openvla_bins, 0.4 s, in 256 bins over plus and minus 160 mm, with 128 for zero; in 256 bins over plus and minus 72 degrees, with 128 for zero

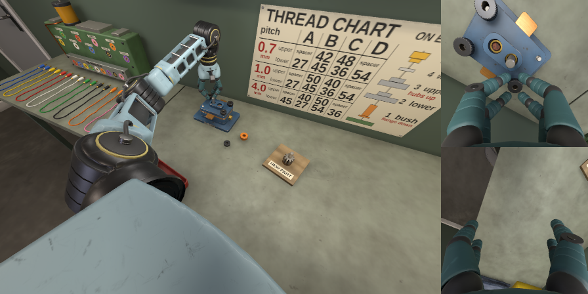R 407 177 172, -1 61 79, -4 -79 61, 112, tips 19 -66 131, 19 66 131, -19 66 131, -19 -66 131. L -44 -228 707, 0 61 79, -98 15 -12, 10, tips 19 13 131, 19 -13 131, -19 -13 131, -19 14 131. Base. Head 47 52. Camera 514, 0 -61 -79

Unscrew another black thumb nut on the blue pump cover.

128 128 128 128 128 128 255 128 128 128 128 128 128 128 128 128 128 128 128 128 128 128 128 183 200 23 128 128 128 128 128 128 128 128 128 128 128 128 128 128 128 128 128
